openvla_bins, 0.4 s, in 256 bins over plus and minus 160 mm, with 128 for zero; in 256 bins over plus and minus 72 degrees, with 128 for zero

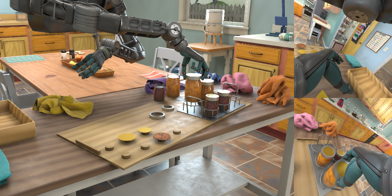R 207 -96 1397, 0 95 30, 100 3 -7, 62, tips 15 9 125, 24 86 126, 6 86 125, -10 43 56. L -292 -120 1324, -81 53 -23, -42 -26 87, 86, tips 15 4 124, 21 -97 126, 4 -97 126, -12 -98 122. Base. Camera 496, 1 -95 -30

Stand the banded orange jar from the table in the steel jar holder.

131 142 132 128 128 128 124 127 128 128 128 128 128 128 128 128 128 128 128 128 128 128 128 128 128 229 128 128 128 128 128 128 128 128 128 128 128 128 128 128 128
